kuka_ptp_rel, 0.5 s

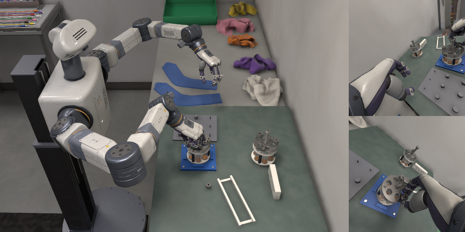R joints 113 44 -106 127 66 -78 90, 489 -128 112, 0 0 -100, 100 -5 0, 19, tips 15 30 125, 24 64 125, 7 64 125, -10 41 66, -21 39 59. L joints 92 62 -77 105 100 -55 13, 559 187 183, 0 -30 -95, -82 55 -17, 38, tips 15 -21 124, 24 -73 126, 6 -73 125, -10 -40 66, -21 -39 59. Torso joints 618. Camera 495 -1081 1069, -6 76 -65, 100 4 -4

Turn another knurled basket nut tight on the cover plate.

R: GRIP(0.1)
R: SET_thumb({thumb_x 1.4, thumb_y 16.7, thumb_z -5.2})
R: SET_index({index_x -1.3, index_y -9.6, index_z -2.0})
R: SET_middle({middle_x -1.0, middle_y -9.4, middle_z -3.2})
R: SET_ring({ring_x 0.0, ring_y 0.0, ring_z -2.2})
R: SET_little({little_x -0.3, little_y 0.0, little_z -2.0})
L: GRIP(38.3)
